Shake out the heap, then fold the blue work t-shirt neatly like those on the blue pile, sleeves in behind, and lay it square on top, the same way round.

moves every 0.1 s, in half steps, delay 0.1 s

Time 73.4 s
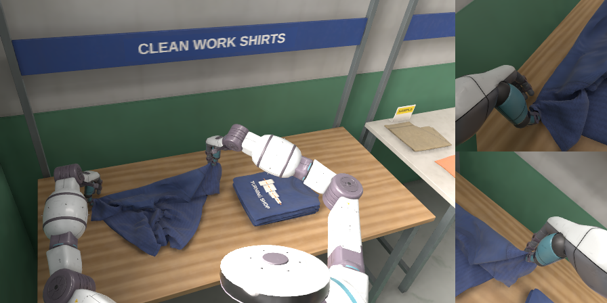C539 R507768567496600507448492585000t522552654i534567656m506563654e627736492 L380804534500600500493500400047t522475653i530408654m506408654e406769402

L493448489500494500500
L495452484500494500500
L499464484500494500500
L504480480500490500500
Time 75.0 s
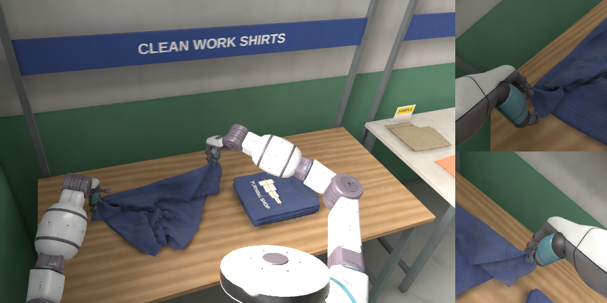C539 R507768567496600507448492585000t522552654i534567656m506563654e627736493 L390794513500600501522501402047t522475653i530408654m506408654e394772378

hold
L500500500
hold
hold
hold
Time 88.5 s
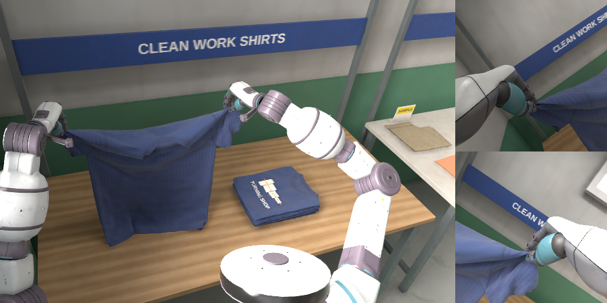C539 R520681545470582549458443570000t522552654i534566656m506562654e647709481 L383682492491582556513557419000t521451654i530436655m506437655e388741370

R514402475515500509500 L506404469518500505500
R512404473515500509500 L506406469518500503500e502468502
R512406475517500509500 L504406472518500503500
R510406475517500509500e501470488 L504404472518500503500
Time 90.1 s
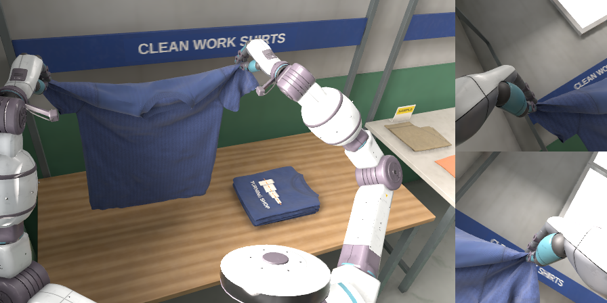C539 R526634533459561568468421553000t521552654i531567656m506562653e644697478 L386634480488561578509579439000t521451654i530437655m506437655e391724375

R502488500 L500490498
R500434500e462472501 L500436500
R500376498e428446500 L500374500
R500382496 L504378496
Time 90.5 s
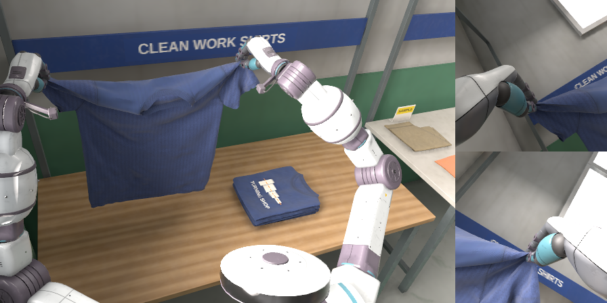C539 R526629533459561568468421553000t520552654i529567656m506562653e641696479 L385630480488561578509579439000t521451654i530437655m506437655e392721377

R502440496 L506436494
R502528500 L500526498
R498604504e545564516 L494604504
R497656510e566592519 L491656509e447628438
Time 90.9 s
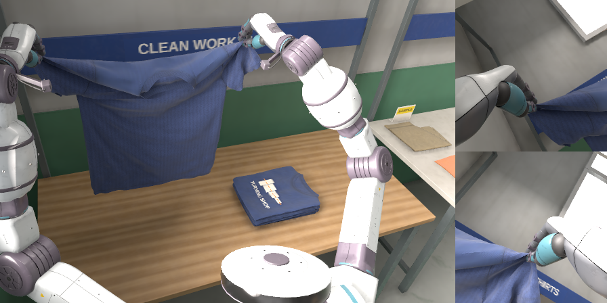C539 R526615532459561567468421553000t520552654i529567656m506562653e633689478 L386615478488562578509579439000t521451654i530437655m506437655e397709382

R496658506e565590513 L494658504e456624427
R500602498 L502600498e474576450
R503526492 L506524494
R506436494 L506436494
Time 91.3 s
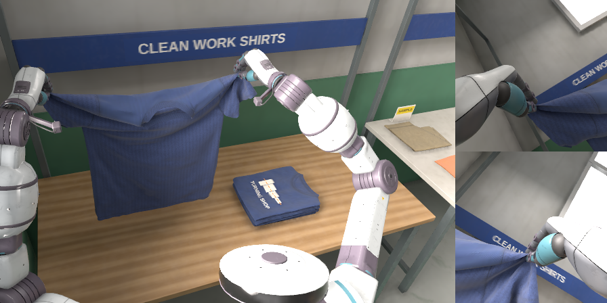C539 R525643534459561568469421552000t520552654i529567656m506562653e645706481 L385644480487561578510579440000t521451654i530437655m506437655e388732370

R504374498e449426490 L502374498
R500342500e434402481 L502340500
R500366500e442418481 L502364498
R500426498e467454487 L504424496
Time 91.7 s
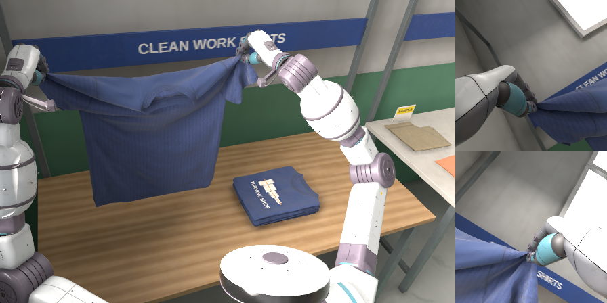C539 R526623533459562567468421553000t520552654i529567656m506562653e637694479 L385623480489562578509579439000t521451654i530437655m506437655e394715380

R500508500 L500508498
R498592504 L494592504
R497646508e562588521 L493646507e447624442
R496664506e568594517 L494664506e448630424
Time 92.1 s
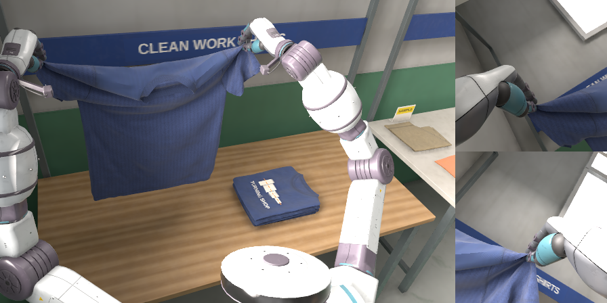C539 R526620532459561568468421552000t520552654i529567656m506562653e635693479 L386620479488561578509579439000t521451654i530437655m506437655e395713381

R500614498e549562506 L500614500
R504544494e518522501 L504544494
R506450494 L504452494
R502384498 L502386498
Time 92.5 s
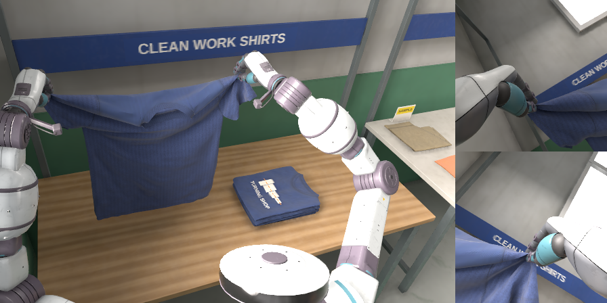C539 R525644533459561568469421552000t520552654i529567656m506562653e645706481 L385643480488561578509579440000t521451654i530437655m506437655e388732370

R500344500e434404483 L502344500
R500358500e438408479 L504356498
R502412498 L504412496
R500490498 L502488498
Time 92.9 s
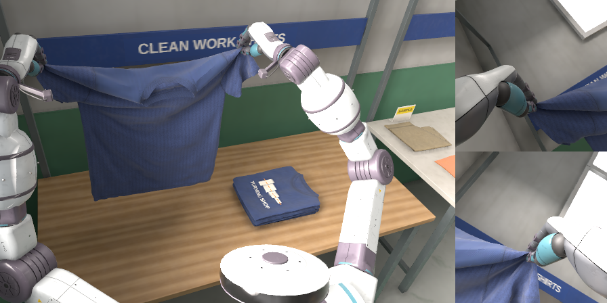C539 R526617533459562567468421553000t520552654i529567656m506562653e634690478 L385618480489562578509579439000t521451654i530437655m506437655e396710382

R498576504 L494578504
R497638508e560582519 L493638509e452618446
R497648508e561584515 L493648507e453618434
R500588500e541548505 L500588500
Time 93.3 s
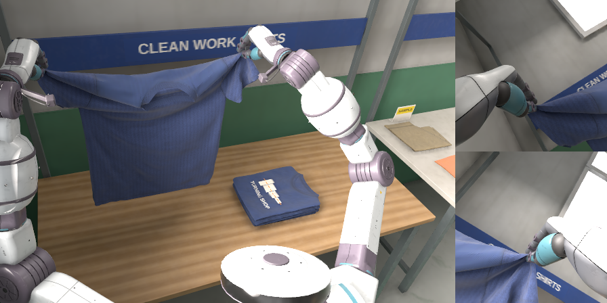C539 R526627533459561568469421552000t520552654i529567656m506562653e638697480 L386627479488561578510579439000t521451654i530437655m506437655e393719378

R503526492e512514501 L505526492
L505496492
hold
hold
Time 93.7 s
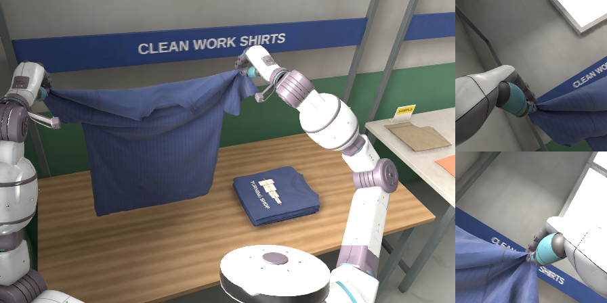C539 R526638532459561568469421552000t520552654i529567656m506562653e643703481 L386638479488561578509579440000t521451654i530437655m506437655e389728372

hold
hold
hold
R502498498
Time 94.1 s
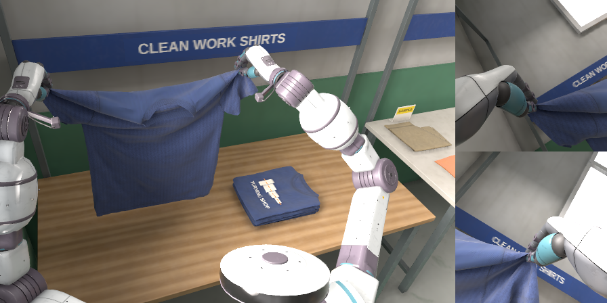C539 R525639533459561568468421553000t520552654i529567656m506562653e643703481 L385639480488562578509579439000t521451654i530437655m506437655e389728372

hold
hold
hold
hold
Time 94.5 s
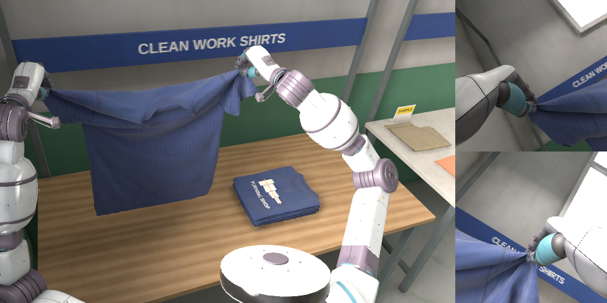C539 R526639533459561568468421553000t520552654i529567656m506562653e643703481 L386639479488561578509579439000t521451654i530437655m506437655e389728372

hold
hold
hold
hold
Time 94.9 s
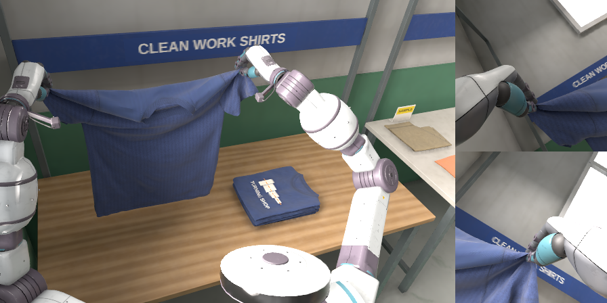C539 R526639533459561568468421553000t520552654i529567656m506562653e643703481 L386639479488561578509579439000t521451654i530437655m506437655e389728372

hold
hold
hold
hold
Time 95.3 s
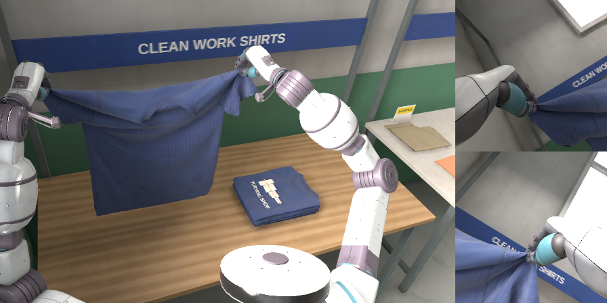C539 R526639533459561568468421553000t520552654i529567656m506562653e643703481 L386639479488561578509579439000t521451654i530437655m506437655e389728372

hold
hold
hold
hold
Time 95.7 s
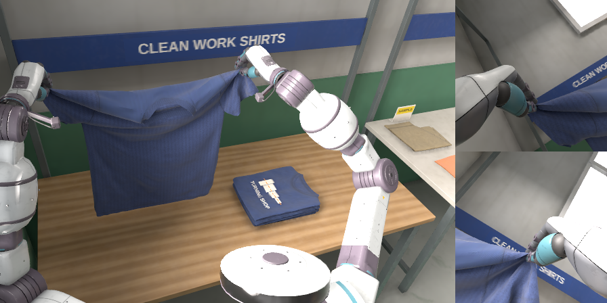C539 R526639533459561568468421553000t520552654i529567656m506562653e643703481 L386639479488561578509579439000t521451654i530437655m506437655e389728372

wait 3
B498500500
B489500500
B474500500
B458500500
R509488481502500500500 B447500501
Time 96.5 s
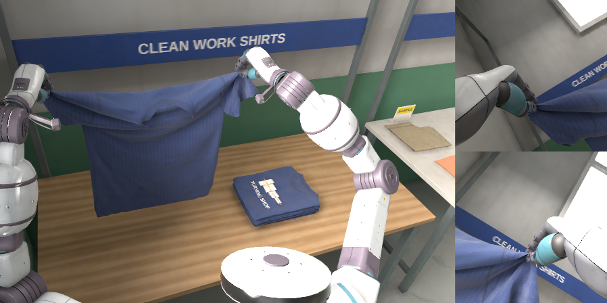C539 R526640531459562567468421553000t520552654i529567656m506562653e645703477 L386640478488562578510578439000t521451654i530437655m506437655e391728368

B442500501
B443500501
B450500500
L497506510498500500500 B463500500
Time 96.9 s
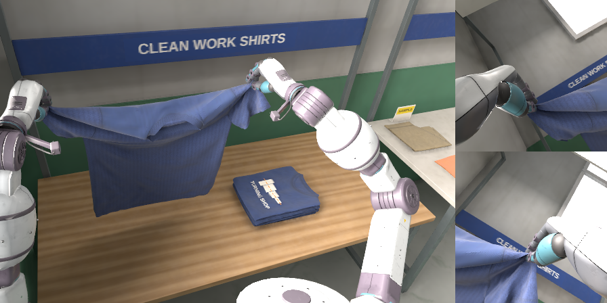C539 R535638506459561568468421552000t520552654i529567656m506562653e653703456 L395638452488561578509579440000t521451654i530437655m506437655e399728347

B480500500
hold
hold
hold
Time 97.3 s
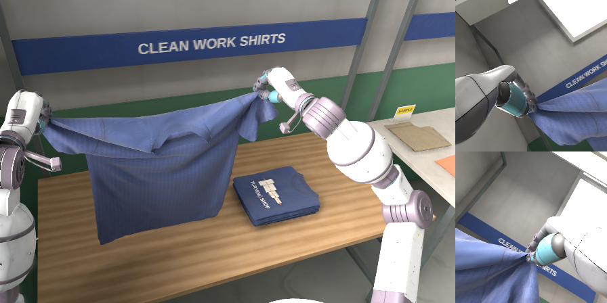C539 R539638496459561568468421552000t520552654i529567656m506562653e656703446 L399638442488561578509579439000t521451654i530437655m506437655e403728337

L498502502
hold
hold
hold
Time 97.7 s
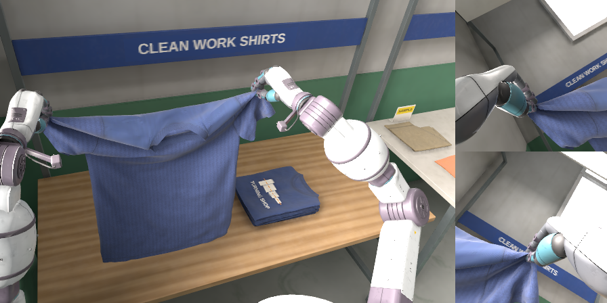C539 R538639499459561567468421552000t520552654i529567656m506562653e656703447 L398639445488562578509579439000t521451654i530437655m506437655e402728337

hold
hold
hold
hold
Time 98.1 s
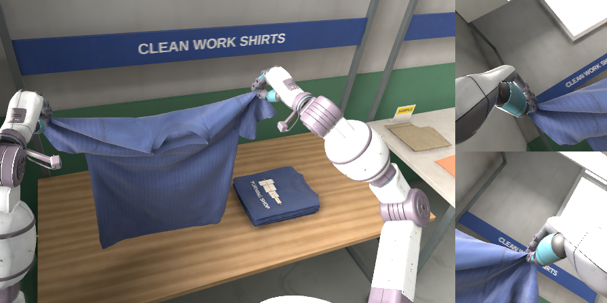C539 R538639498459562567468421552000t520552654i529567656m506562653e656703446 L398639445488562578509579439000t521451654i530437655m506437655e402728337

hold
hold
hold
hold
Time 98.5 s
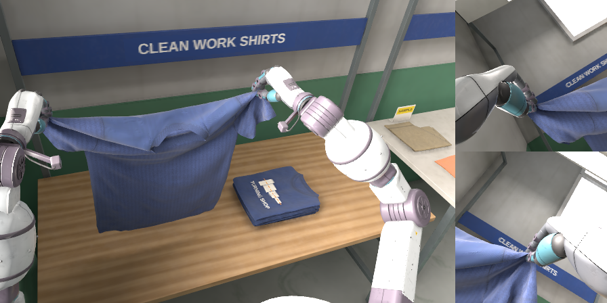C539 R539639498459561568468421552000t520552654i529567656m506562653e656703446 L399639444488562578509579439000t521451654i530437655m506437655e402728337

hold
hold
hold
L500500500
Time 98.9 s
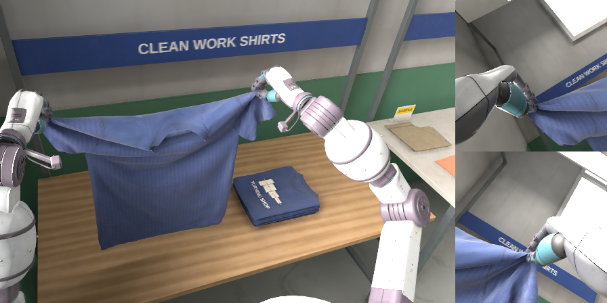C539 R539639498459561568468421552000t520552654i529567656m506562653e656703446 L398639444488562578509579439000t521451654i530437655m506437655e402728337

hold
hold
hold
hold
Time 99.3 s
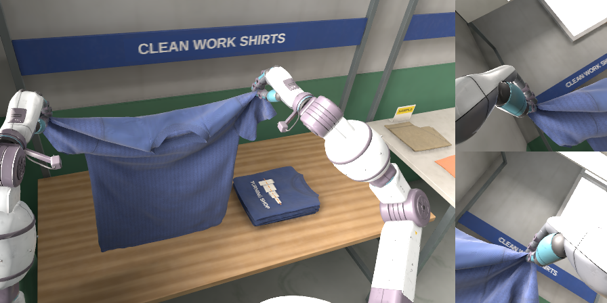C539 R539639498459561567468421552000t520552654i529567656m506562653e656703446 L398639444488562578509579439000t521451654i530437655m506437655e402728337

hold
R500500500
hold
hold
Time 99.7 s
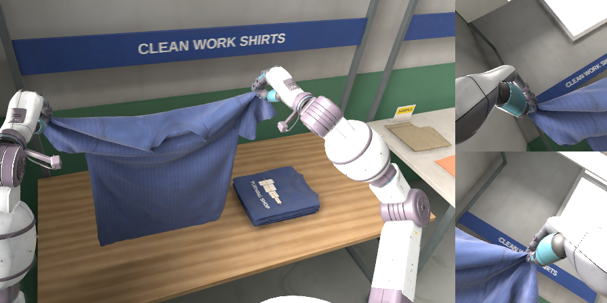C539 R539639498459561568468421552000t520552654i529567656m506562653e656703446 L398639444488562578509579439000t521451654i530437655m506437655e402728337

hold
hold
hold
hold
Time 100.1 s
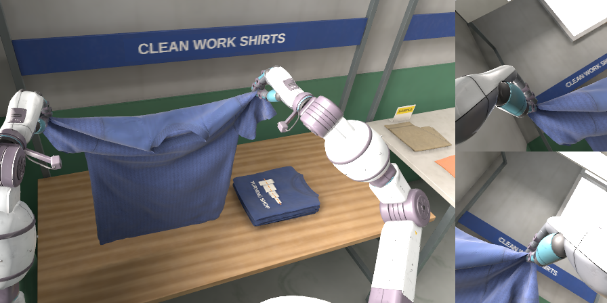C539 R539639498459561568468421552000t520552654i529567656m506562653e656703446 L398639444488562578509579439000t521451654i530437655m506437655e402728337

hold
hold
hold
hold
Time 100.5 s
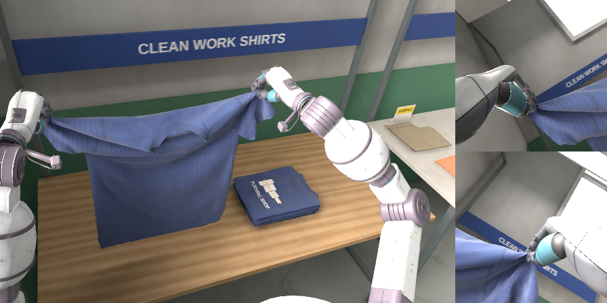C539 R538639498459561567468421552000t520552654i529567656m506562653e656703446 L398639444488562578509579439000t521451654i530437655m506437655e402728337

hold
hold
hold
hold
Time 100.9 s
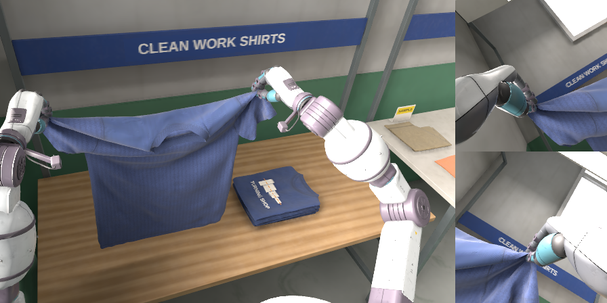C539 R538639498459561567468421552000t520552654i529567656m506562653e656703446 L398639444488562578509579439000t521451654i530437655m506437655e402728337

hold
hold
hold
R507500483498498498500 L505502486498502500500
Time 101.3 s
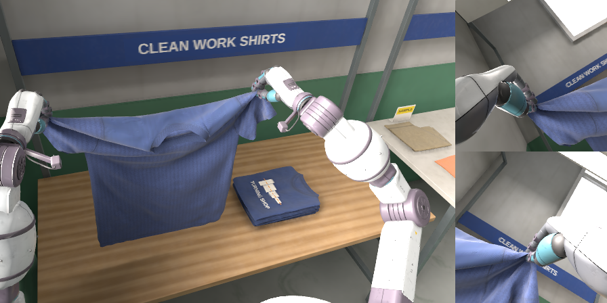C539 R538639498459561567468421552000t520552654i529567656m506562653e656703446 L398639444488562578509579439000t521451654i530437655m506437655e402728337

R513500467498496498500 L511506467496502500500
R522498444496494496500 L520512446494504498500
R527498432494492494500 L525516434492506499500
R528500426492490495500e533488481 L525522430492508499500
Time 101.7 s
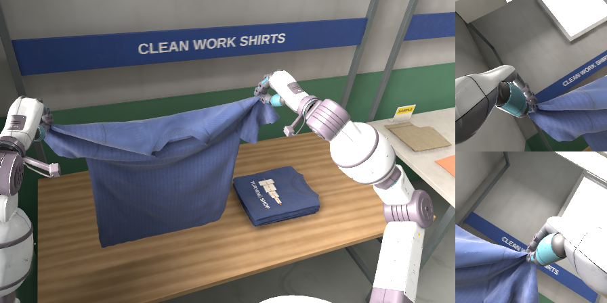C539 R541639490458564565465423553000t520552654i529567656m506562654e658703445 L401641437489564576509577436000t521451654i530437655m506437655e401729334

R529502430492490495500 L523526432492508499500
R527506434492492495500 L523530436490508499500
R525508438491492493500 L523530438490508499500
R521508442491490493500 L521534440490508499500e492508446
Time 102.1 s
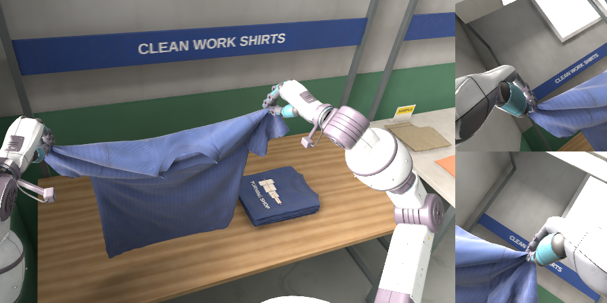C539 R547640476457568559459427555000t520552654i529567656m506562654e665702442 L406646423493568573505573432000t521451654i530437655m506437655e399732324

R522510444490490495500 L519536442490508499500e494510444
R522512446490490495500 L520538444490508499500e494514444
R522514448492492495500 L520540448490508499500e496514444
R520524454493494493500 L518546450488508499500
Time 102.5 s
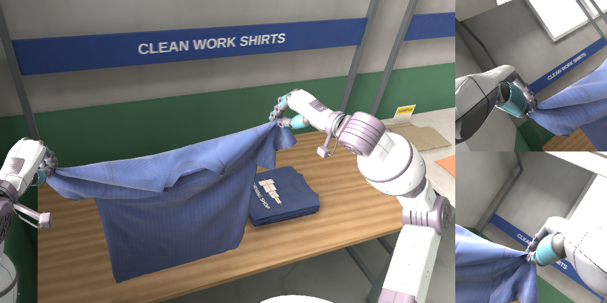C539 R551643464456573552452432556000t520552654i529567656m506562654e669701440 L411654411497573569502569427000t521451654i530437655m506437655e397735312

R518524454493494493500 L516542453490506499500
R517540457493494493500e527508488 L516550455490506499500
R517550459494494494500 L516552455490506499500
R517558461494496494500 L515558459490506499500
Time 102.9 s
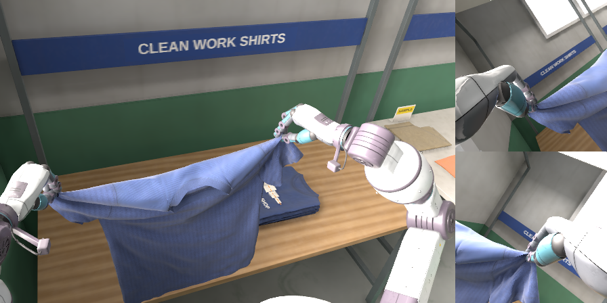C539 R555650454457577547447436556000t520552654i529567656m506563654e673703438 L414664401500577564499564423000t521451654i530437655m506437655e397739299

R515562465492496495500 L513562463492506499500
R512560471494496494500 L511558467492506499500
R510552475494496494500 L510550471492504499500
R509542481e521514490 L508538479494504500500
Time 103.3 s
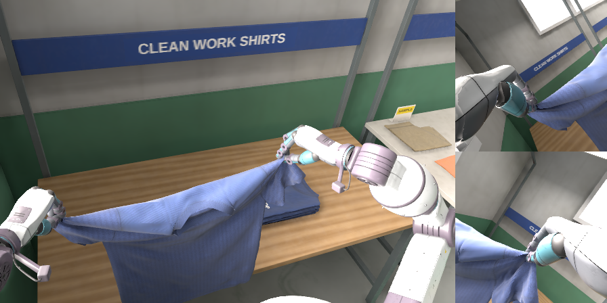C539 R557663447458580543444440557000t520552654i529567656m506563654e680708436 L417676394502580559497559420000t521451654i530437655m506437655e399740278

R505530488496498496500 L505528488496502500500
R502516494 L499514492
hold
R498500502
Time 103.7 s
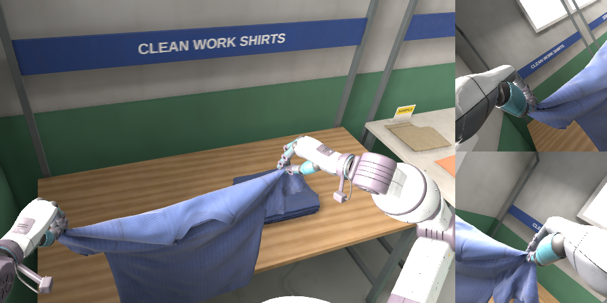C539 R559668445459582541442443558000t520552654i529567656m506563654e683710434 L419681391502582557496557418000t521451654i530437655m506437655e404733261

hold
hold
hold
L498502500
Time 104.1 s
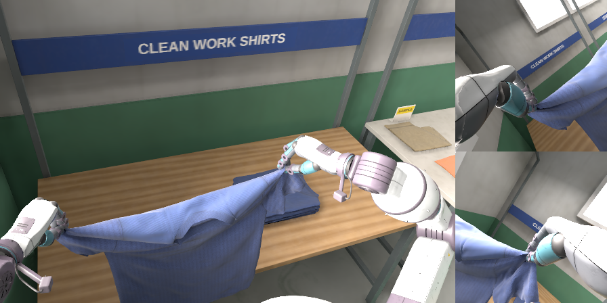C539 R559668445459582540442443558000t520552654i529567656m506563654e683710434 L419681391503582557496557418000t521451654i530437655m506437655e404733261

R496498500
hold
hold
R498500498
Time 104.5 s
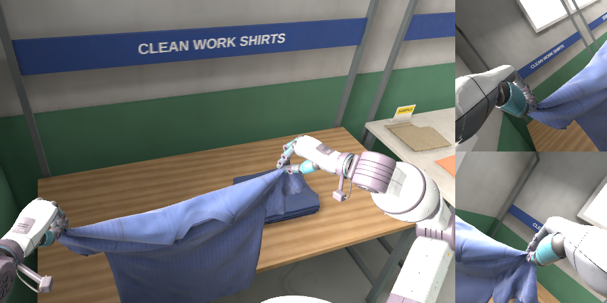C539 R558668445460582540442443558000t520552654i529567656m506563654e683710435 L419681391503582557496557418000t521451654i530437655m506437655e404733261

hold
hold
hold
hold
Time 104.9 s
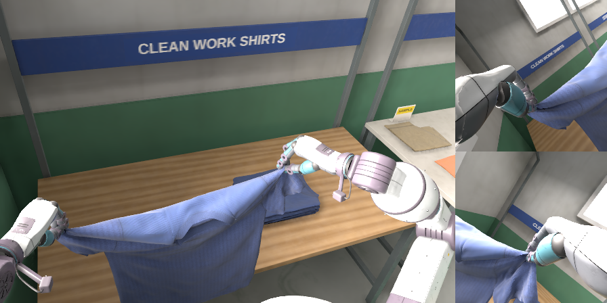C539 R558668445460582540442443558000t520552654i529567656m506563654e683710435 L419681391503582557496557418000t521451654i530437655m506437655e404733261

hold
hold
hold
hold
hold
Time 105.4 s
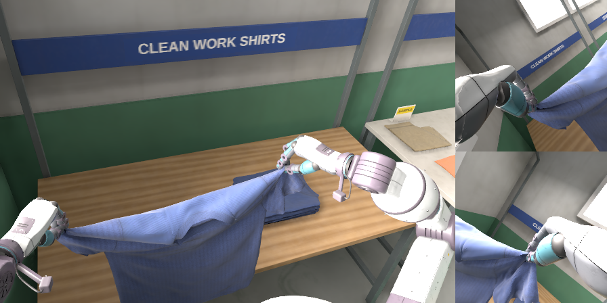C539 R558668445460582540442443558000t520552654i529567656m506563654e683710435 L419681391503582557496557418000t521451654i530437655m506437655e404733261

hold
hold
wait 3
B500498500
B500492500
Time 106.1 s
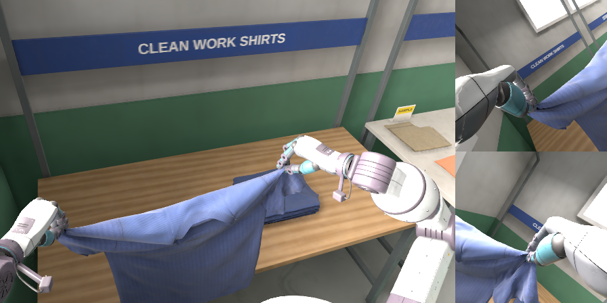C539 R558668445460582540442443558000t520552654i529567656m506563654e683710435 L419681391503582557496557418000t521451654i530437655m506437655e404733261

B500483500
B500475500
B500470500
B500470499
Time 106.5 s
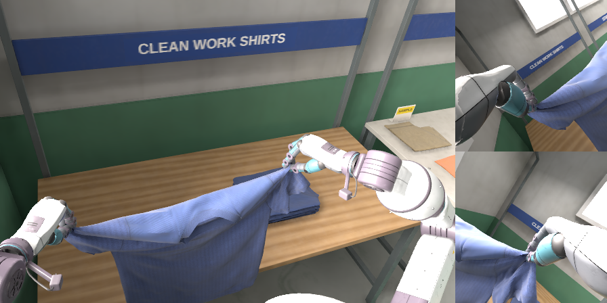C539 R564668447460582541442443558000t520552654i529567656m506563654e688710437 L425681394503582558496558418000t521451654i530437655m506437655e410733263

B500474500
B500481500
B500489500
hold
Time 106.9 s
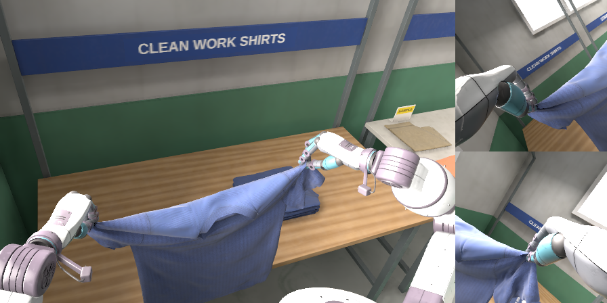C539 R575668452459582540442443558000t520552654i529567656m506563654e698710441 L435681398502582557496557418000t521451654i530437655m506437655e420733267

hold
B500500500
hold
hold
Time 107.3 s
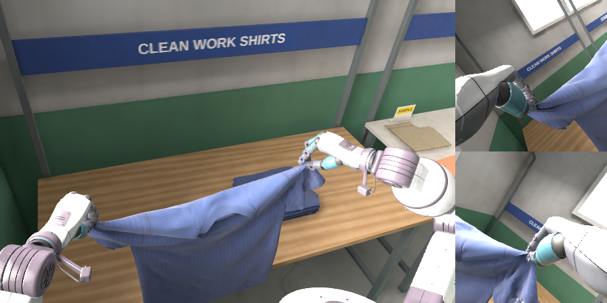C539 R574668451460582540442443558000t520552654i529567656m506563654e699710441 L435681398503582557496558418000t521451654i530437655m506437655e421733267

hold
hold
hold
hold
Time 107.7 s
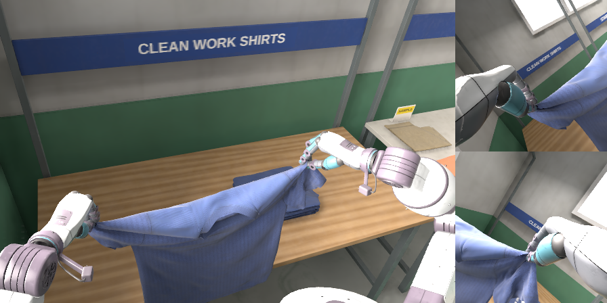C539 R575668451460582540442443558000t520552654i529567656m506563654e699710441 L435681398503582557496557418000t521451654i530437655m506437655e421733267

hold
hold
R492514497 L492512497498500500500
R479530494498500498500 L481528493496500500500
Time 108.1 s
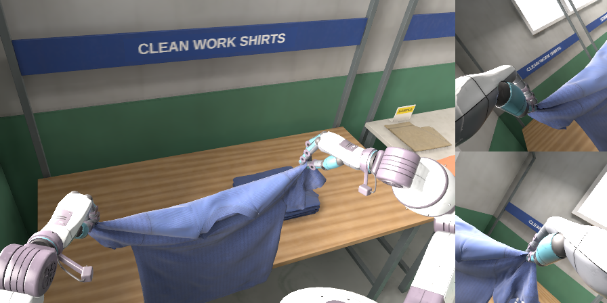C539 R575668452460582541442443558000t520552654i529567656m506563654e699710441 L435681398503582557496557418000t521451654i530437655m506437655e421733267

R465550491496502494500 L469546490494498500500
R457560491493502493500 L463558489494498500500
R453568494494502494500 L459564489494498498500
R456570498494502494500e477506516 L459564493492498499500
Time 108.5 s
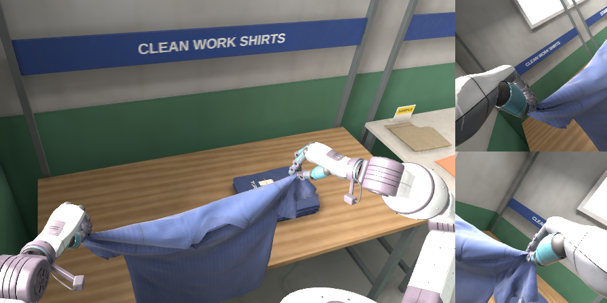C539 R568679450463585538441447561000t520552654i529567656m506563654e696711444 L429691396502584554496554416000t521451654i530437655m506437655e427727255

R460570501496502494500e477506514 L461564495492498501500
R462568503495502492500e477510518 L468564499492498501500
R469566509494502494500e481516516 L472562500492498501500
R475564512494502494500 L476560504492498501500
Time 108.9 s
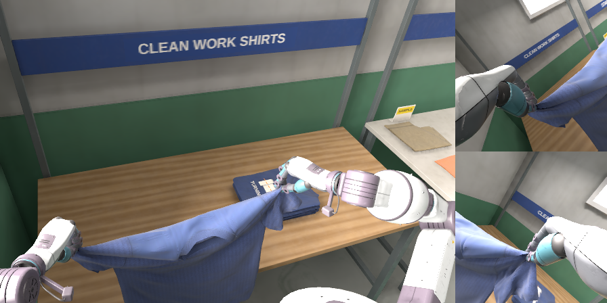C539 R560693450467587535440452563000t520552654i529567656m506563654e691713447 L421704395502587549497549413000t521451654i530437655m506437655e432725248

R481566516496502494500 L483562507492498501500
R485566519496502496500 L487562511492496501500
R486568525496502496500 L489564517
R484570529498502496500e498528506 L488564523494498500500
